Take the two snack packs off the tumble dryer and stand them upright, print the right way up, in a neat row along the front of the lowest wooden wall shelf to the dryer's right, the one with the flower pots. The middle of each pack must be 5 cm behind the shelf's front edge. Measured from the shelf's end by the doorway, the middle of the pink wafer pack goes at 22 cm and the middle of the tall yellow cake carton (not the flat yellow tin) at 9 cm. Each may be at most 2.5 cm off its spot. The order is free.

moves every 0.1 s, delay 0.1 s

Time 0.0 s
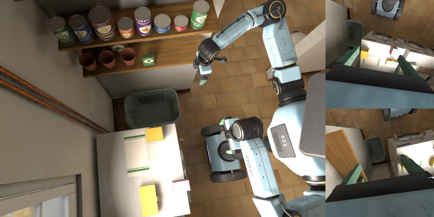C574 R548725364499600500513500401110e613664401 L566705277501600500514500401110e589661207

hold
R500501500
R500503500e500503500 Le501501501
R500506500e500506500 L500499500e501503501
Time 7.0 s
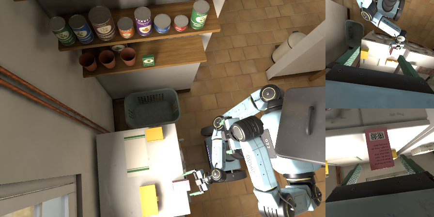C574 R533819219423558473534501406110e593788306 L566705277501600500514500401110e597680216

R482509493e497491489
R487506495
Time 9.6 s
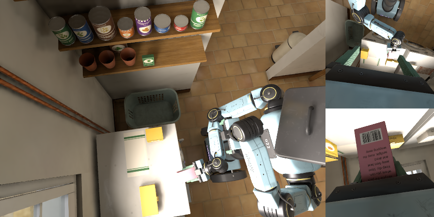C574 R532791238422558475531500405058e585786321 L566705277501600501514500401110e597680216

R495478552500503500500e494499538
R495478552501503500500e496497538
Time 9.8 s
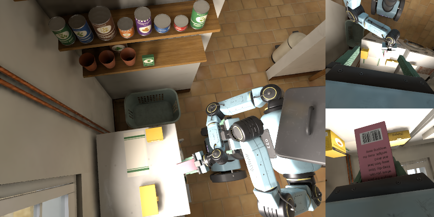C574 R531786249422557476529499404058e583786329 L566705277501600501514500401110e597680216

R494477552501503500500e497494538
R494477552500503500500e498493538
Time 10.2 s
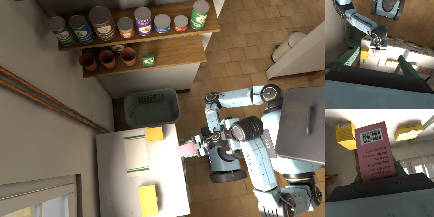C574 R529776271421558479525500403058e582784346 L566705277501600501514500401110e597680216

R494477553500503501500e503489539
R495478552500503500500e505488539
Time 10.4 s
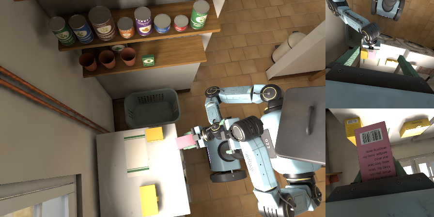C574 R528772283421558481523500403058e583782355 L566705277501600501514500401110e597680216

R495478551500503500500
R495478551501503500500
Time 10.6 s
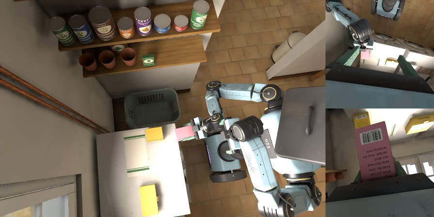C574 R527766297420558483521499402058e585778367 L566705277501600501514500401110e597680216

R495479552501503500500
R495481553500503500500
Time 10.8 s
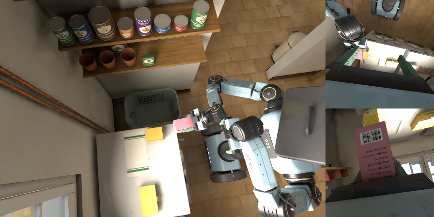C574 R526761308420558485519500402058e588774376 L566705277501600501514500401110e597680216

R495484553500503501500
R494486554500503501500
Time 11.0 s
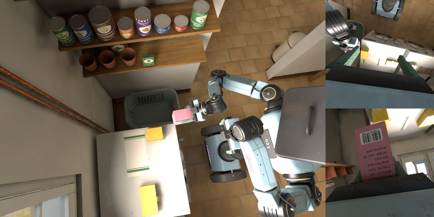C574 R525758317420558486517500402058e590773380 L566705277501600501514500401110e597680216

R494488554500503500500
R495491555
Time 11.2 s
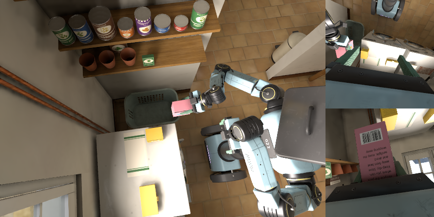C574 R524755329419557487516500401058e595770388 L566705277501600501514500401110e597680216

R495494554
R495495555
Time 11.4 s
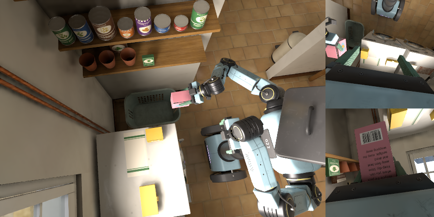C574 R523753341419558488514500401058e603766396 L566705277501600501514500401110e597680216

R495497555
R495500555
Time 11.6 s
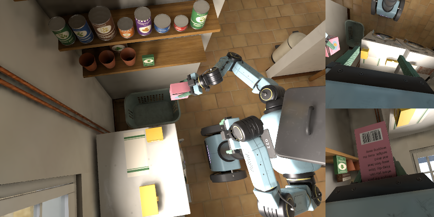C574 R522752353419558488514500401058e611762403 L566705277501600501514500401110e597680216

R495502555
R495504554
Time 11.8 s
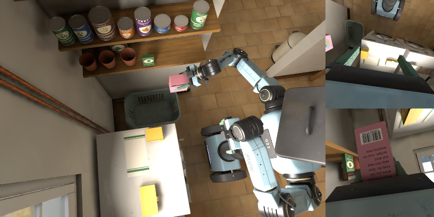C574 R521752365419557488515500401058e618760407 L566705277501600501514500401110e597680216

R495505550
R496503538
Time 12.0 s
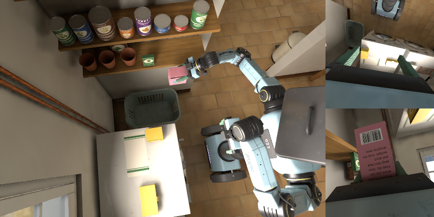C574 R520753377419557488515500401058e623762408 L566705277501600501514500401110e597680216

R498502524
R499500511
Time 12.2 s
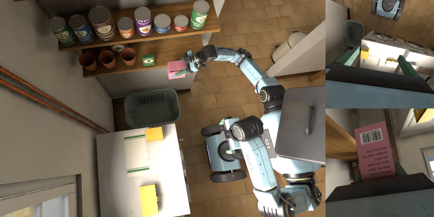C574 R519754386419558488515500401058e625763407 L566705277501600501514500401110e597680216

R500500503500501500500
hold
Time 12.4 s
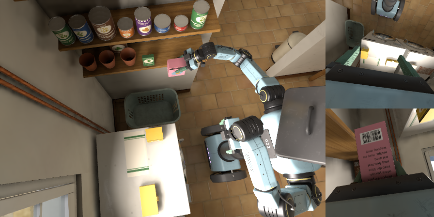C574 R519754389419558488514500401058e625764407 L566705277501600501514500401110e597680216

hold
R499500506
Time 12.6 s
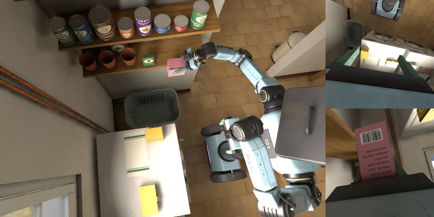C574 R519754389419557489514500401058e625764407 L566705277501600501514500401110e597680216

R498500514
R496500525
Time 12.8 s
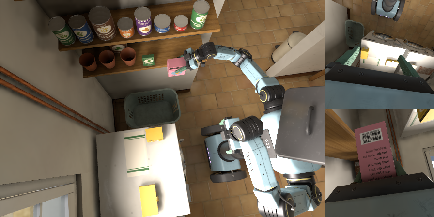C574 R519754390419558489513500401058e625764407 L566705277501600501514500401110e597680216

R495500535
R494499542
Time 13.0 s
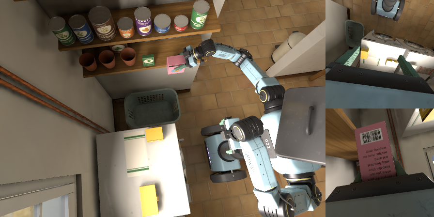C574 R518754397419558489514500401058e625763408 L566705277501600501514500401110e597680216

R494500542
R495502534
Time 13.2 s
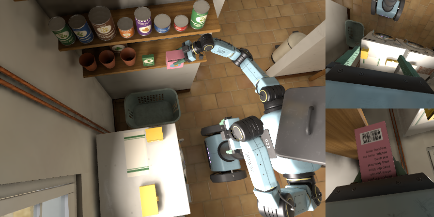C574 R517754405419558488514500401058e625762408 L566705277501600501514500401110e597680216

R496504524
R498507513
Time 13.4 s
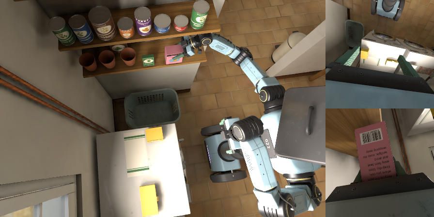C574 R516755414419558488514500401058e624761408 L566705277501600500514500401110e597680216

R499508505
R500505501
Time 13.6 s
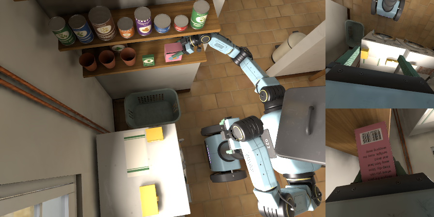C574 R515756416419558489514500401058e624761408 L566705277501600501514500401110e597680216

hold
hold
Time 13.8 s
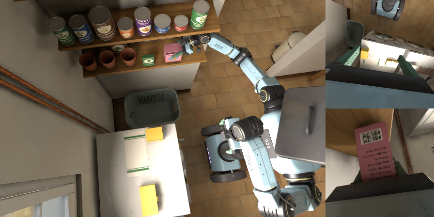C574 R515758416419558489514500401058e624762408 L566705277501600500514500401110e597680216

hold
R500502500
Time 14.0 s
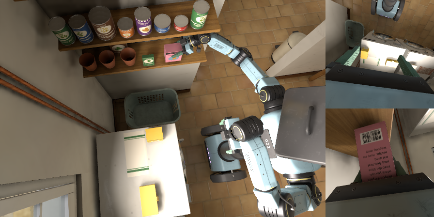C574 R515758416419558489514500401058e624762408 L566705277501600500514500401110e597680216

R500504500
R500505500
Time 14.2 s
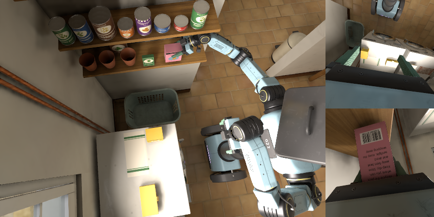C574 R515759416419558489514500401058e624762408 L566705277501600500514500401110e597680216

R500505500
R501505500
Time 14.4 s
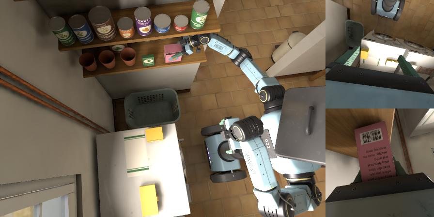C574 R515760416419558489514500401058e625763408 L566705277501600500514500401110e597680216

R501504500
R500500500
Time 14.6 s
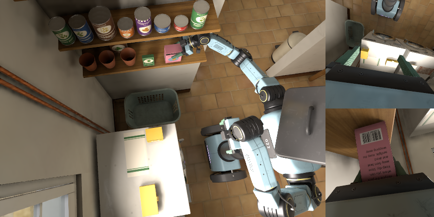C574 R515760416419557489514500401058e625763407 L566705277501600500514500401110e597680216

hold
hold
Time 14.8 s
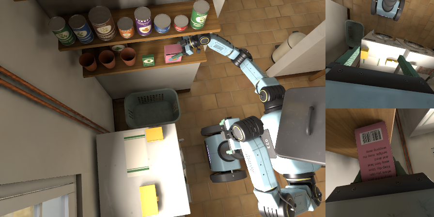C574 R515760416419558489514500401058e625763407 L566705277501600501514500401110e597680216

hold
hold
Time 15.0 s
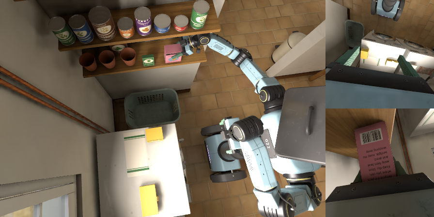C574 R515760416419557489514500401058e625763407 L566705277501600500514500401110e597680216

hold
R500500499500500500529
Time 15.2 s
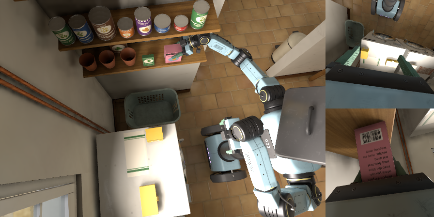C574 R515760416419557489514500401058e625763407 L566705277501600500514500401110e597680216

hold
R500500500
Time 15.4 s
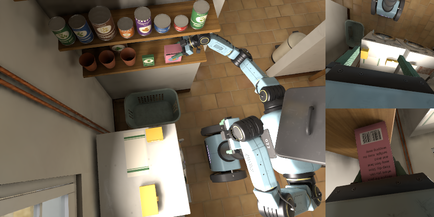C574 R515760416419557489514500401064e625763407 L566705277501600500514500401110e597680216

hold
hold
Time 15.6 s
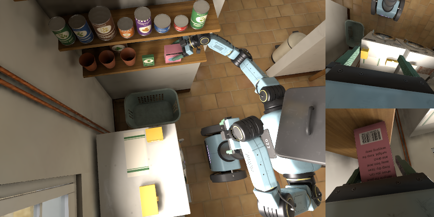C574 R515760416419557489514500401087e625763407 L566705277501600501514500401110e597680216

hold
R503499500
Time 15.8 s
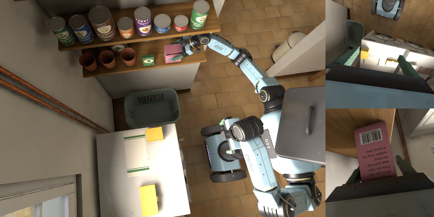C574 R515760416419557489514500401087e625763407 L566705277501600500514500401110e597680216

R509498501
R518496503
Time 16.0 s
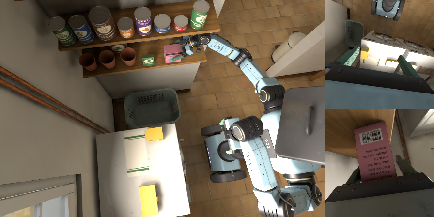C574 R516760416419557489514500401087e625763407 L566705277501600500514500401110e597680216

R530494505
R538493506
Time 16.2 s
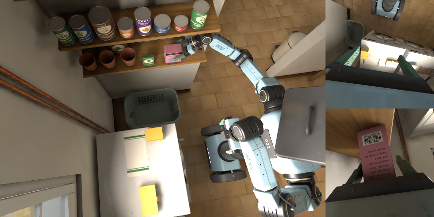C574 R521759417419557489514500401087e629767407 L566705277501600501514500401110e597680216

R541492506
R535493505
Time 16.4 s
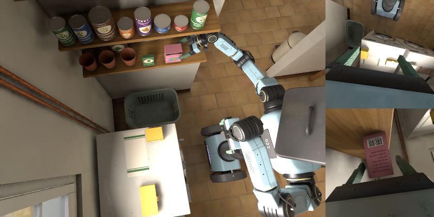C574 R528758418419557489513500401087e631769406 L566705277501600501514500401110e597680216

R525495504
R514498502
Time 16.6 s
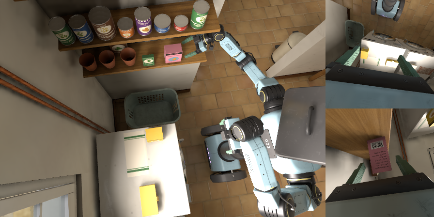C574 R536756419419557489513500401087e635772405 L566705277501600501514500401110e597680216

hold
R501500500
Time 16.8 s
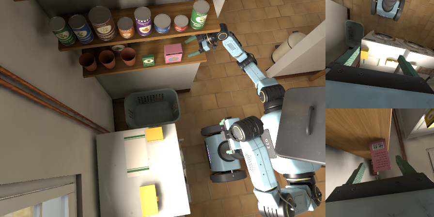C574 R540755419419557489513500401087e637773404 L566705277501600501514500401110e597680216

hold
hold
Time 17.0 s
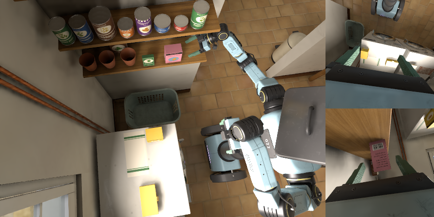C574 R540755419419557489514500401087e637773404 L566705277501600501514500401110e597680216

R500500492
R501501481500500500503
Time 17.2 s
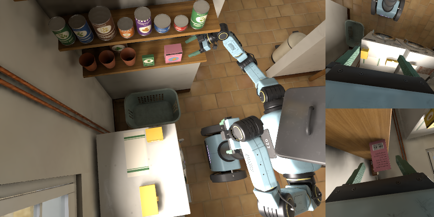C574 R540755419419557489514500401087e637773404 L566705277501600500514500401110e597680216

R502502466
R503503454
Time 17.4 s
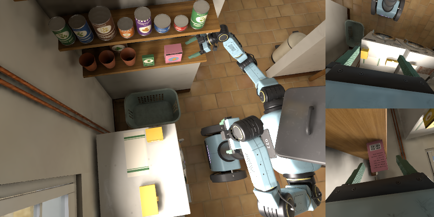C574 R540755416419557489514500401090e637774404 L566705277501600500514500401110e597680216

R502505448
R499510447500499500504
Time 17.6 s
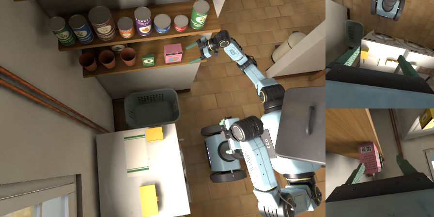C574 R541756403419557489513500401090e638778402 L566705277501600500514500401110e597680216

R494516448
R490521451
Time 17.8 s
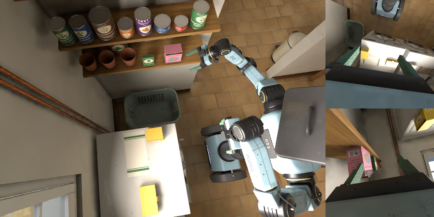C574 R540758394419557489513500401094e638779401 L566705277501600500514500401110e597680216

R486526455
R483530459500500500504
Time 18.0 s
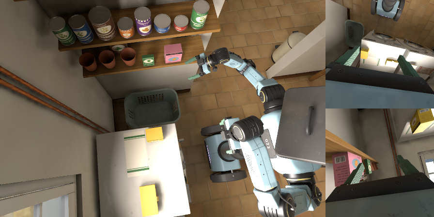C574 R538763383419558489514500401094e638780400 L566705277501600500514500401110e597680216

R482533460
R482532460
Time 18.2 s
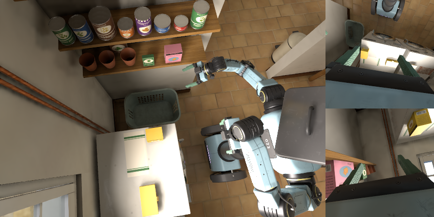C574 R534769374419558489513501401098e636782398 L566705277501600500514500401110e597680216

R482530459
R482528458499499500503
